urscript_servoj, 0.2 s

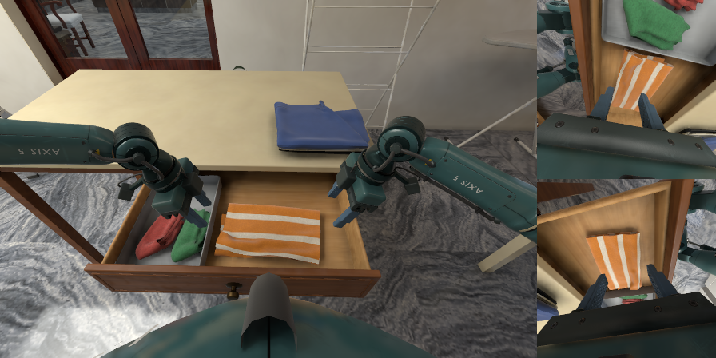R joints 51 46 -56 109 -105 86 -36, 439 -154 207, 6 30 -95, -100 1 -5, 69. L joints 101 48 -120 113 -85 49 -32, 428 147 204, 7 -32 -95, 100 -1 8, 44. Torso joints 377. Base. Head 0 46. Camera 110 0 638, 70 0 -72, 0 -100 0
servoj([0.8988, 0.8029, -0.9761, 1.9065, -1.8386, 1.4992, -0.6336]) # right
rq_move(94) # right
servoj([1.7653, 0.8451, -2.0894, 1.9654, -1.4880, 0.8606, -0.5629]) # left
rq_move(153) # left
set_torso([0.377])
set_base([0.000, 0.000, 0.0000])
set_head([0.0013, 0.7996])

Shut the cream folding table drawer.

servoj([0.8955, 0.8561, -0.9525, 1.9597, -1.8182, 1.5008, -0.6323]) # right
rq_move(83) # right
servoj([1.8122, 0.9364, -2.1440, 2.1175, -1.5865, 0.8056, -0.4804]) # left
rq_move(171) # left
set_torso([0.376])
set_head([0.0031, 0.7988])
